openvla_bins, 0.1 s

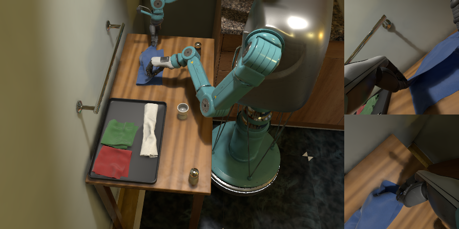R -97 -362 1561, -8 98 15, 4 -15 99, 0, tips 15 44 122, 21 55 125, 5 54 124. L -97 -195 1442, -45 52 73, 89 28 35, 0, tips 13 -39 125, 18 -49 125, 5 -48 125. Base. Camera 1107, 0 -59 -81

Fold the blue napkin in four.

131 130 131 128 128 125 0 128 128 128 128 128 128 128 128 128 132 130 131 128 125 129 1 128 128 128 128 128 128 128 128 128 128 128 128
